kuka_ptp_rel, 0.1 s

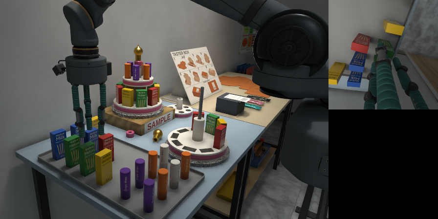R joints -40 34 54 73 -17 63 110, 637 149 141, -1 0 -100, -85 52 0, 42. Torso joints 792. Base. Camera 103 573 447, 53 -77 -34, -82 -58 4

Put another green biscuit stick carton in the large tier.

PTP_REL {A1 -0.12, A2 -0.43, A3 0.96, A4 -0.49, A5 0.19, A6 -0.61, A7 -0.03}
